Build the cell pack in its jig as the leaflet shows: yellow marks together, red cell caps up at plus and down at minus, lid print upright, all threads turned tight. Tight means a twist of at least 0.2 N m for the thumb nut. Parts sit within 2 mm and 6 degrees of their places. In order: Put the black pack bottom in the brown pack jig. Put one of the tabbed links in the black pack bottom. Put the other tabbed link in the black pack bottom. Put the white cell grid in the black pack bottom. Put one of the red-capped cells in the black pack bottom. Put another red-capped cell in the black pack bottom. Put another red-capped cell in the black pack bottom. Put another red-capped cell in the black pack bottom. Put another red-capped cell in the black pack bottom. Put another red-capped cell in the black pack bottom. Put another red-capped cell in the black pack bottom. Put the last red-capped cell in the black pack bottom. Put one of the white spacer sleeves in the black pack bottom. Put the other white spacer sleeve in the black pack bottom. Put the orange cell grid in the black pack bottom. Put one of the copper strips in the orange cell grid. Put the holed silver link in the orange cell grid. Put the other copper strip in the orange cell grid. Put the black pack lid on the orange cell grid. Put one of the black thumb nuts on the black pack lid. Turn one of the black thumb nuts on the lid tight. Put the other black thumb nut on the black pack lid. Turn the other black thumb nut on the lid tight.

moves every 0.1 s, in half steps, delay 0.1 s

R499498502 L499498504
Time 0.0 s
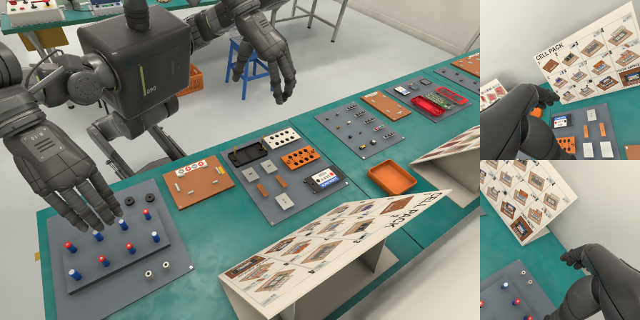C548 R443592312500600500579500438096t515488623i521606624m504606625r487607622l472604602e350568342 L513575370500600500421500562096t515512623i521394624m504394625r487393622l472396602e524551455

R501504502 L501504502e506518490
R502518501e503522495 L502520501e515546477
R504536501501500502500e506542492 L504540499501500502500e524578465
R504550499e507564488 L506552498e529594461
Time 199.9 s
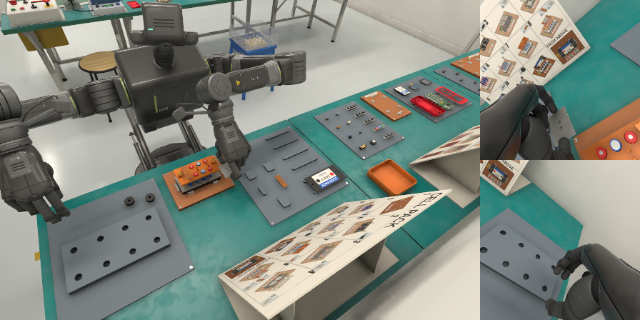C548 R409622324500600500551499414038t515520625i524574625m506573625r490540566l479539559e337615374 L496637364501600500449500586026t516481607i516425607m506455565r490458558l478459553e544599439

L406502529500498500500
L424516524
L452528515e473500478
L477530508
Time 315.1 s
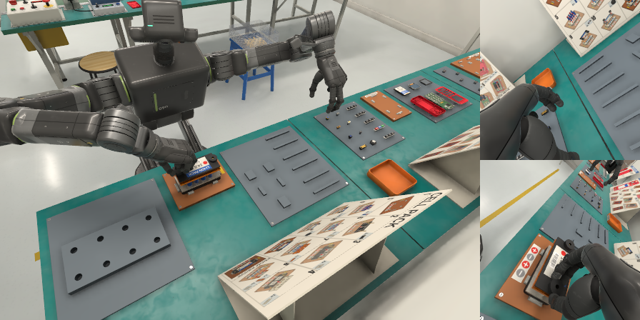C548 R465637363499600500595501531018t514529624i524562625m506562625r490541557l479540552e365593365 L573622426500600500449500586074t515498624i524409626m507409625r490460566l479461559e566619511

R499496504499602498500
R499498504499596498500m500493497r500502499l500501499
R501498502499590498500e520444536
R501498502500590500500e533468514
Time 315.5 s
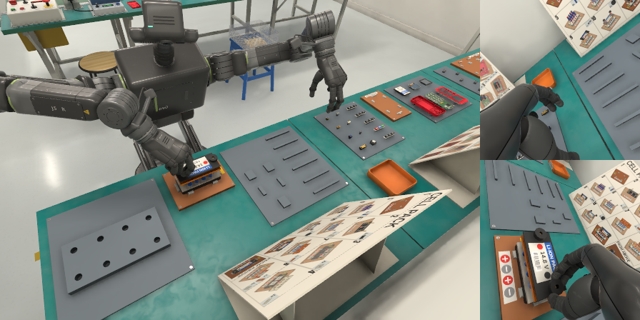C548 R465637363500600501593500464018t514529624i524562625m506562625r490543556l478542551e364579374 L573621426500600500449500586074t515498624i524409626m507409625r490460566l479461559e566618512

R501498502498596501500e552486492
R501498502498602501500e571494479
R501498502498608501500e591504470
R502498499498612501500t505517495i498492497e606516464
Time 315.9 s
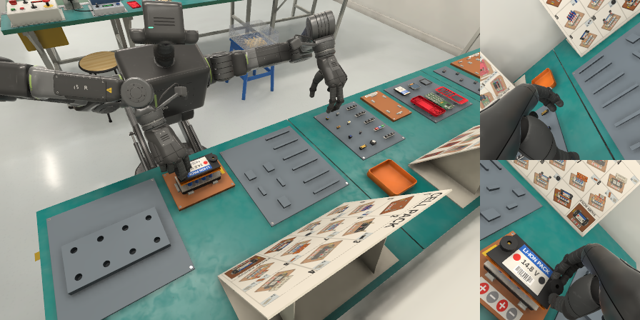C548 R465637363500600501551501414018t514530624i524562625m507563625r490543556l478542551e376578371 L573621426500600500449500586074t515498624i524409626m507409625r490460566l479461559e566618511

R502498499498614501500e612508479
R500498500498614501500
R498498501498614501500e602470527
R498498501498614501500
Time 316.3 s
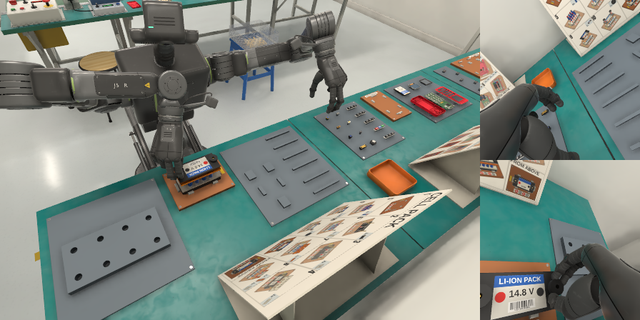C548 R465637363500600501486501401018t514529624i523562625m507562625r490543556l478542551e392579369 L573622426500600500449500586074t515498624i524409626m507409625r490460566l479461559e566618511

R498496499498612501500e586486527
R498498499501614502500
R498498499500614500500
R496498499500610500500e555500519
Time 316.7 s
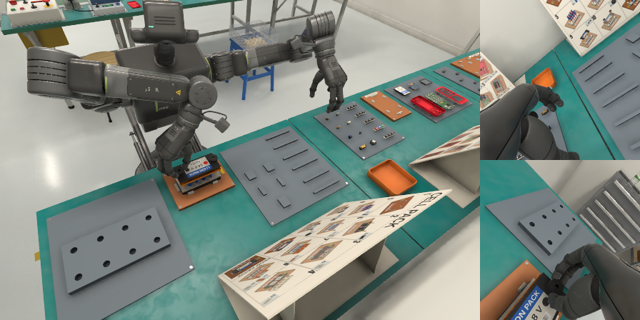C548 R465637363500600500420500440018t515530624i523563625m507562625r490543556l478542551e408575374 L573622427500600500449500586074t515498624i524409626m507409625r490460566l479461559e566618511

R496498499501598502500e549482537
R496498501501588502500e555458568
R496498501500574500500e557456582
R496496499498546499500
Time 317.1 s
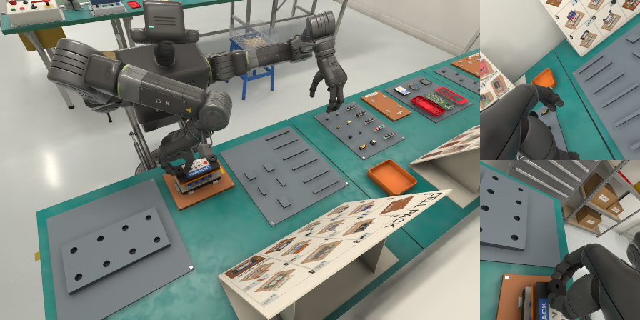C548 R465638363499600501400499504018t515529624i523562625m506562625r490543556l478542551e418572381 L573622426500600500449500586074t515498624i524409626m507409625r490460566l479461559e566618512

Re519492524
Rt502515496i499493498m499495499
Rt502513496m500496499
Rt502514496
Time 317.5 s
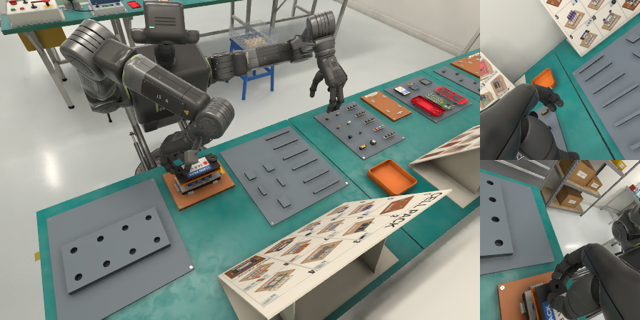C548 R465637363500600500403500524018t515529624i523563625m506562625r490543556l478542551e423568389 L573621426500600500449500586074t515498624i524409626m507409625r490460566l479461559e566618511

Rt501507498i500497499m500498499
R496498499500496500500t501500500i499500500m500500499
R496498499500486500500t500499500i500501500m500501500e497506488
R498498499500474500500t500499500i500502500m500502500e489508482
R498498501500448500500t500499500i500502500m500502500e475514467
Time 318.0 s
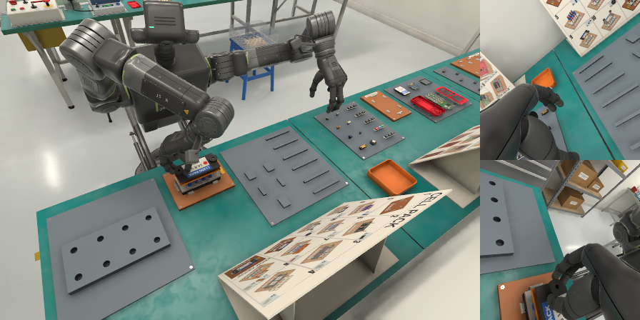C548 R465637363500600500402500518022t515527625i523564625m506563625r490543556l478542551e421569387 L573622426500600500449500586074t515498624i524409626m507409625r490460566l479461559e566618511

R498498501500414500500t500497500i500504500m500504500e462510467
R498498501500392500500t500496500i500504500m500506500r500499502l500499501e449510462
R499496502499386498500t500497500r500498506l501498505
R501498502499384498500t500499500i500502500r500499504l500498504
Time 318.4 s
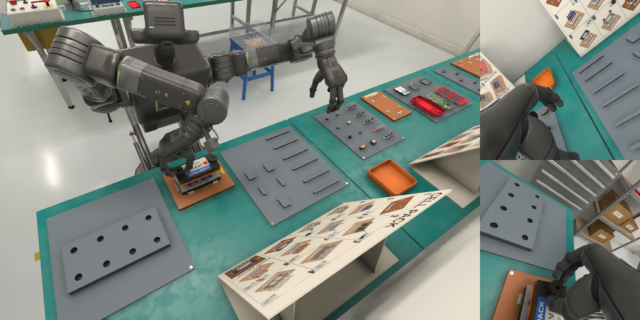C548 R465637362500600501405500469028t515524625i523568625m506567625r490543556l478542551e414570382 L573622426500600500449500586074t515498624i524409626m507409625r490460566l479461559e566618511

R501498502498382499500r500497504l501498504
R498498501498384501500r500498504l501499504e416526458
R499498502500384500500e406550442
R498500501500384500500l500500503e402570435
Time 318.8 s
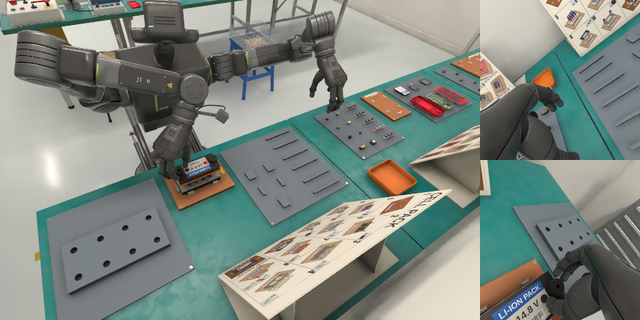C548 R465637363500600500466500406031t515523625i523569625m506570625r490539563l479539558e395574373 L573622427499600500449500586074t515498624i524409626m507409625r490460566l479461559e566619511

R498498501500382500500r500500502e399584438
R497496503499384498500
R497498503499384498500r500501501
R496498501500386500500
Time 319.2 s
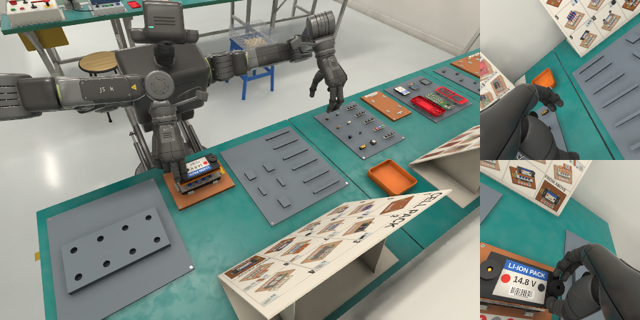C548 R465637363500600500545500411031t515523625i523569625m506570625r490539566l478539560e375590363 L573622426500600500449500586074t515498624i524409626m507409625r490460566l479461559e566618512

R496500501500388500500e432572485
R496500501502390499500
R498500501502392499500
R498498501502394499500
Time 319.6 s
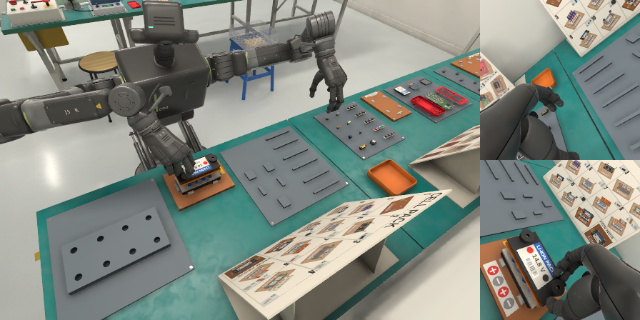C548 R465637363499600499591500459031t515523625i523569625m506570625r490540566l478539560e365600361 L573622426500600500449500586074t515498624i524409626m507409625r490460566l479461559e566618512

R498498501502390499500
R496498501502388499500
R498500501502386499500
R499500502502384499500e583524476
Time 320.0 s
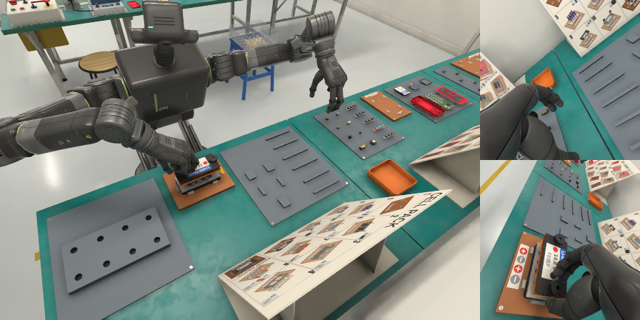C548 R465637363499600500595501532031t515523625i523570625m506570625r490540566l478539560e369611357 L573622426500600500449500586074t515498624i524409626m507409625r490460566l479461559e566618512

R499500502500384500500
R499498502500384500500
R498498501500382500500e612502495
R498498501501388502500
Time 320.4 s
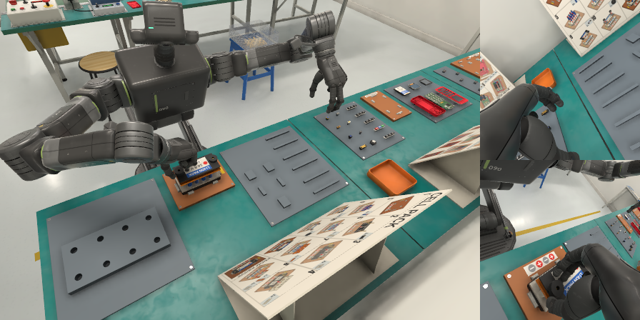C548 R465637363501600500534499594031t515523625i523570625m506570625r490540566l478539560e392615353 L573622426500600500449500586074t515498624i524409626m507409625r490460566l479461559e566619511

R498498501499402502500e582468513
R499498502499416502500e557422526
R496496501496424501500e543376545 Le499502496
R496496501498424501500e548364564
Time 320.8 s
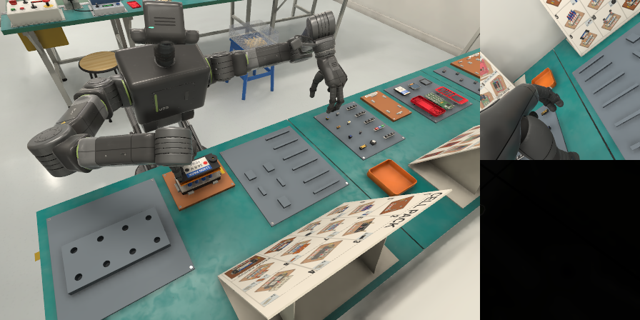C548 R465638363501600501476499597031t515523625i523570625m506570625r490540566l478539560e402608355 L573622426500600500449500586074t515498624i524409626m507409625r490460566l479461559e566619512

R496496499498424501500e557378574
R498498499500422500500e560400577
R497498497500408500500e557422574
R498498499500400500500e544446559
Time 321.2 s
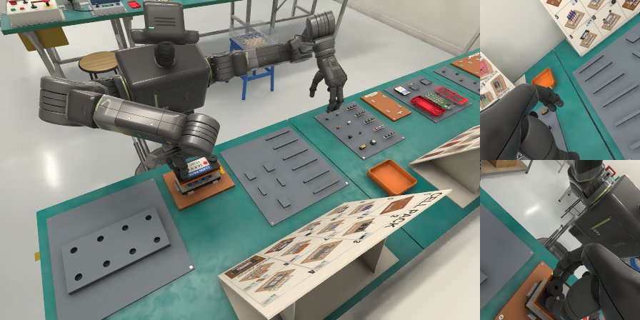C548 R465637363500600500431500572031t515523625i523570625m506570625r490540566l478539560e412584368 L573622427500600500449500586074t515498624i524409626m507409625r490460566l479461559e566619511

R498500501500428500500
R498500501500470500500
hold
hold
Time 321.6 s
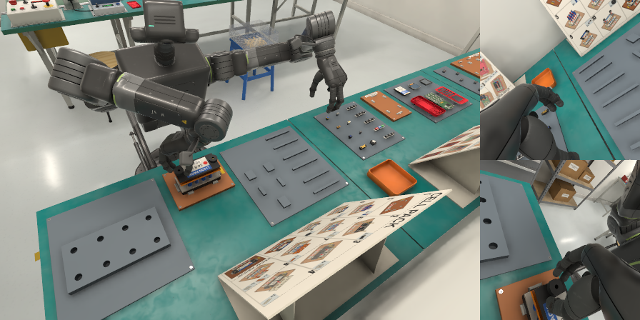C548 R465637363500600500405500532031t515523625i523570625m506570625r490540566l478539560e417577376 L573622427500600500449500586074t515498624i524409626m507409625r490460566l479461559e566618511

hold
Rt500506500i500495500m500495500
R498498501500506500500t500511500i500490500m500489500
R498498501500542500500t500505499i500498500m500498500
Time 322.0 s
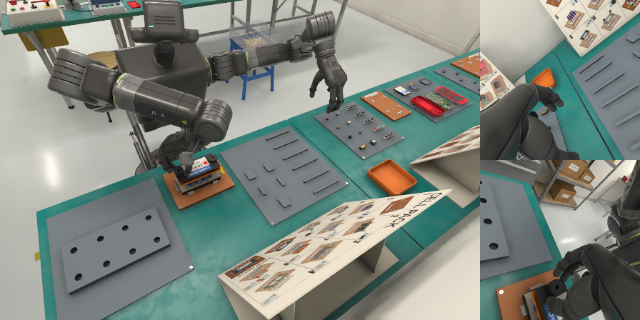C548 R465637363500600500405500532029t515525625i523568625m506569625r490540566l478539560e417577376 L573622426500600500449500586074t515498624i524409626m507409625r490460566l479461559e566618511

R496498501500584500500t501509497i500498499m500499498r500500498l501501498e480534464
R496500501499608498500t502515495i499496498m500496497r500500497e454552444
R494500502500612500500i499494498m500494497r500500497l501500497e438560438
R495498503502612499500t502514496i499492498m500492498r500500497l501500497e425556445
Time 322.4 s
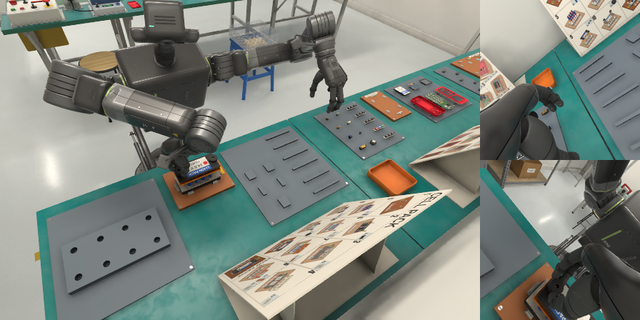C548 R465637363500600499437501578018t514531624i524564625m506564624r490540563l479540558e409585367 L573622426499600500449500586074t515498624i524409626m507409625r490460566l479461559e566618511

R495498503502612499500r500500497e413550455
R497498503499614498500t503514496r500500497l500500498e402554460
R497498503500612500500i499494498m499494498r500500497l500500498e398564465
R497498503501612498500t504515496l500500498e398564473
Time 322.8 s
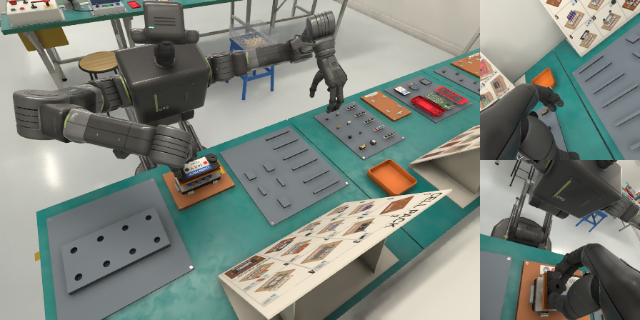C548 R465637363500600499500501600018t514530624i524563625m507563624r490540560l479539555e396592360 L573621426500600500449500586074t515498624i524409626m507409625r490460566l479461559e566619511

R499498502501614498500
R499498504499614498500r500501498l500501498
R499498504499614498500e411476530
R499498504499610498500
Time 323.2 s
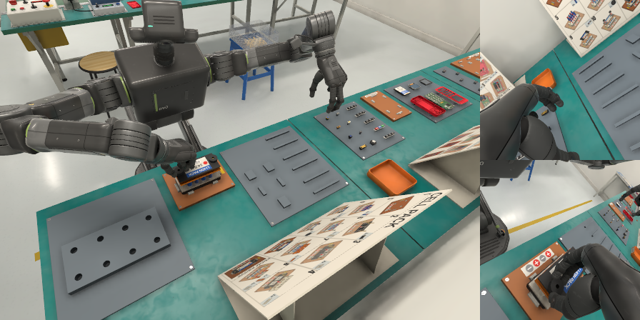C548 R465637363499600500576501564017t514531624i524563625m506563624r491541557l479540552e372598360 L573621426500600500449500586074t515498624i524409626m507409625r490460566l479461559e566618512

R501498504499612498500r499501499l500501499
R501498504499606498500e461438550
R501498504498602499500
R501498502498596499500i498494498r500502499
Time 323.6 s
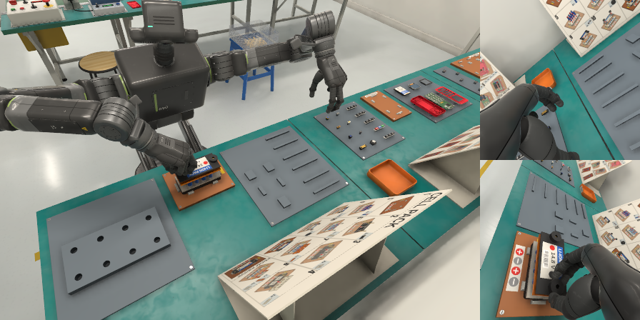C548 R465637363499600501600501504017t514531624i524563625m506563624r490541556l478541551e363590367 L573621426500600500449500586074t515498624i524409626m507409625r490460566l479461559e566619511

R501498502498590499500e517446533
R501498502498590501500e531472508
R501498502498594501500e551490489
R500498500498602501500e571496477
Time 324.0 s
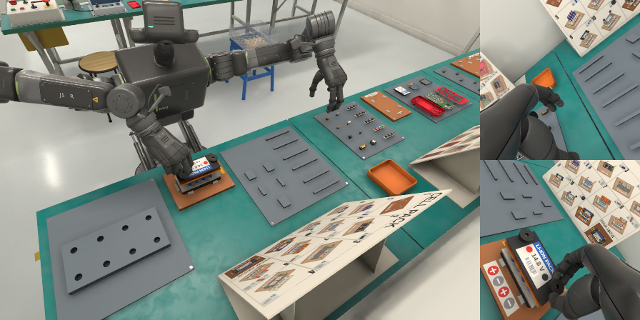C548 R465638363500600501578501437017t514531624i523563625m505563624r490543556l478541551e368579373 L573622426500600500449500586074t515498624i524409626m507409625r490460566l479461559e566619511

R500498500498608501500e591506470
R502498499498612501500e608518463
R500498500498614501500e614510478
R500498500498612501500e610482508
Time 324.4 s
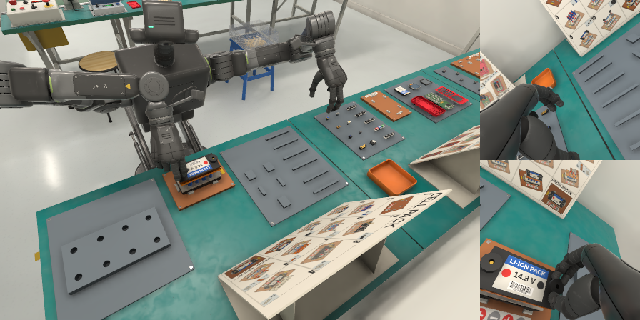C548 R465638363500600501524501403017t514531624i523563625m505563624r490543556l478541551e381580368 L573622427500600500449500586074t515498624i524409626m507409625r490460566l479461559e566619511

R498498501499612502500
R498498499499612502500e595476529
R498498499499612502500e586478535
R496498499499612502500e576480538
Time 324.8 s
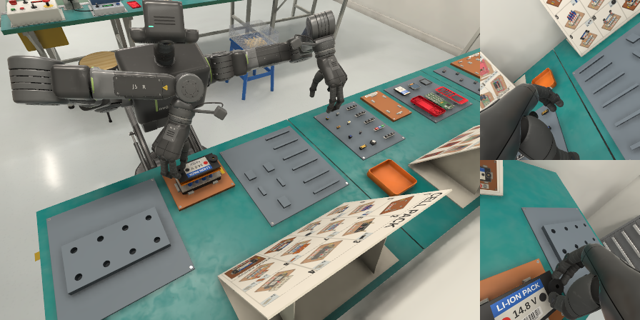C548 R465638363501600501449501414017t515531624i523563625m505563624r490543556l478541551e401577371 L573622427500600500449500586074t515498624i524409626m507409625r490460566l479461559e566618511

R496498499500612500500
R496498499500610500500
R494498500501598502500e547494523
R494500502501586502500e555460566
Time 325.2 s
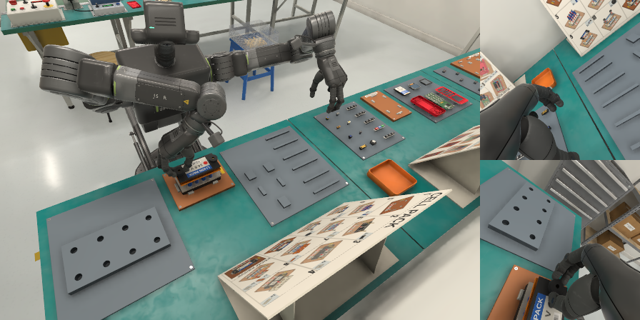C548 R465638363501600500403501474017t515531624i523563625m505563624r490543556l478541551e413576376 L573622426500600500449500586074t515498624i524409626m507409625r490460566l479461559e566619511

R497498503498572501500e558450588
R496496501498546499500e543472561
hold
hold
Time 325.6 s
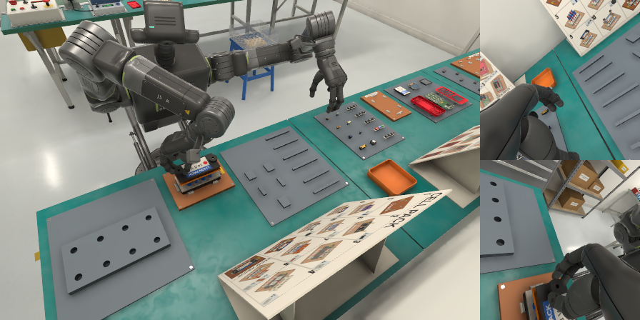C548 R465638363500600500403500524017t515531624i523563625m505563624r490543556l478541551e423568389 L573622427499600500449500586074t515498624i524409626m507409625r490460566l479461559e566619511

hold
Rt502514496m501495498
R496498499500496500500t501507498i500497499m500498499
R496498499500492500500t500499500i500501500m499500500
R496498499500482500500m500501500e494506485
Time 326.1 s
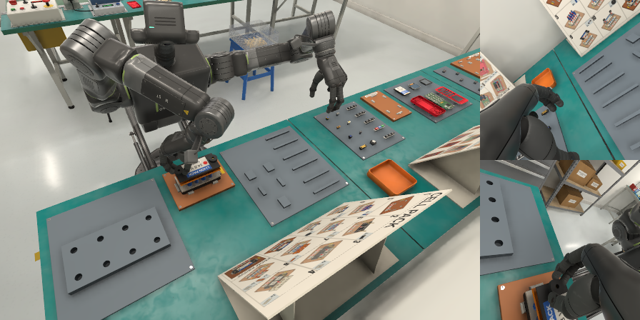C548 R465638363500600500403500523019t515530624i524564625m506564625r490543556l478541551e422568389 L573622426500600500449500586074t515498624i524409626m507409625r490460566l479461559e566619511

R496498501500466500500t500499500i500502500m500502500e485510475
R498500501500434500500t500499500i500502500m500502500e469516461
R498500501500404500500t500497500i500504500m500503500e456516458
R500498500500386500500i500502500e447510464
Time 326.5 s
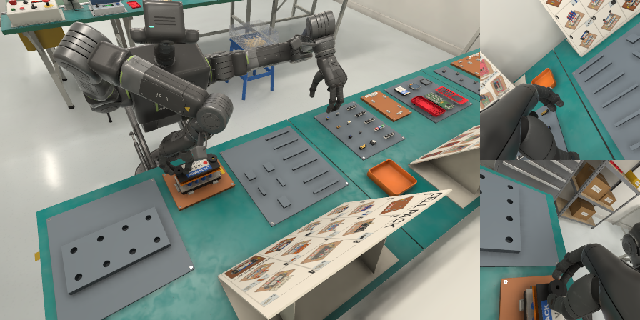C548 R465638362500600500400500491024t515527624i523566625m505566625r490543556l478541551e416570382 L573622426500600500449500586074t515498624i524409626m507409625r490460566l479461559e566619511

R499496502500382500500t500498500
R499496502500384500500t500498500m500501500r500499502l500499502
R499496502500384500500i500501500m501502500r500498506l501498505e421510469
R501498502499384498500r500499505l500499504
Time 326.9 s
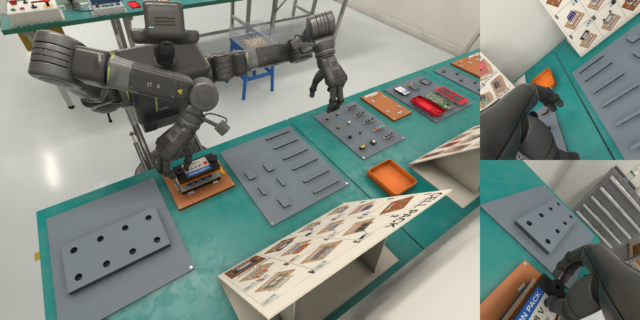C548 R465637363500600501438500422028t515525624i523568625m505568625r490542557l478541552e402571377 L573621427500600500449500586074t515498624i524409626m507409625r490460566l479461559e566619511

R498500501499384498500i500502501r500499503e406554442
R499500502499384498500m500501501r500498504l500500502e402580433
R496500501500384500500e399592438
R496498501500386500500
